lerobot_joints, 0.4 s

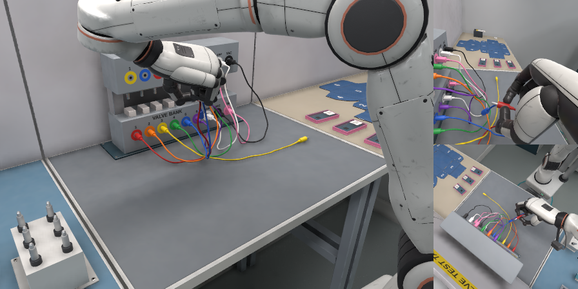R joints -34 20 80 -98 133 97, 599 111 1038, 35 -31 -88, -31 -93 20, 0, tips 25 52 154, 26 80 157, 9 64 89, -14 61 80, -31 59 72. Torso joints 357. Base. Camera -83 460 1312, 77 -45 -45, -50 -87 1
{"j1.pos": -34.0, "j2.pos": 19.8, "j3.pos": 80.4, "j4.pos": -97.7, "j5.pos": 133.4, "j6.pos": 97.3, "grip.pos": 0, "thumb_x.pos": 24.8, "thumb_y.pos": 51.8, "thumb_z.pos": 154.2, "index_x.pos": 25.9, "index_y.pos": 79.9, "index_z.pos": 157.4, "middle_x.pos": 9.4, "middle_y.pos": 64.2, "middle_z.pos": 89.0, "ring_x.pos": -14.1, "ring_y.pos": 61.4, "ring_z.pos": 79.6, "little_x.pos": -31.0, "little_y.pos": 59.1, "little_z.pos": 72.2, "t1.pos": 357.3, "forward.pos": 0.0, "left.pos": 0.0, "turn_left.pos": 0.0}

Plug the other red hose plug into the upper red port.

{"j1.pos": -31.6, "j2.pos": 21.6, "j3.pos": 76.3, "j4.pos": -91.4, "j5.pos": 105.1, "j6.pos": 92.8, "grip.pos": 0, "thumb_x.pos": 25.6, "thumb_y.pos": 60.4, "thumb_z.pos": 151.1, "index_x.pos": 27.7, "index_y.pos": 70.0, "index_z.pos": 152.3, "middle_x.pos": 9.4, "middle_y.pos": 64.3, "middle_z.pos": 89.0, "ring_x.pos": -14.3, "ring_y.pos": 61.9, "ring_z.pos": 79.3, "little_x.pos": -30.4, "little_y.pos": 59.1, "little_z.pos": 72.2, "t1.pos": 357.3, "forward.pos": 0.1, "left.pos": 0.1, "turn_left.pos": 0.0}
